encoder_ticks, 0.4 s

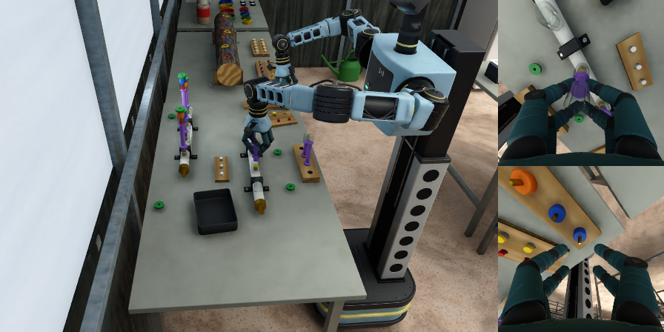R joints 88 99 -104 105 -83 84 -40, 314 -467 77, -17 17 -97, -71 -71 0, 36, tips 19 -26 131, 19 26 131, -19 26 131, -19 -26 131. L joints 101 13 -112 79 -75 77 32, 496 32 124, -4 5 -100, 86 -50 -6, 9, tips 18 12 129, 19 -13 130, -19 -4 127, -19 5 127. Torso joints 692. Base. Camera 637 1142 904, -8 -79 -61, -100 8 2
3049,3171,868,3245,1106,2998,1591,36,19,-26,131,19,26,131,-19,26,131,-19,-26,131,3199,2190,779,2945,1200,2925,2410,9,18,12,129,19,-13,130,-19,-4,127,-19,5,127,692,0,0,2048

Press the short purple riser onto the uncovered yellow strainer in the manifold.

3049,3171,868,3246,1106,2998,1591,37,19,-26,131,19,26,131,-19,26,131,-19,-26,131,3188,2189,771,2945,1190,2914,2413,0,18,-15,114,18,29,96,-19,29,99,-19,-28,100,692,0,0,2048
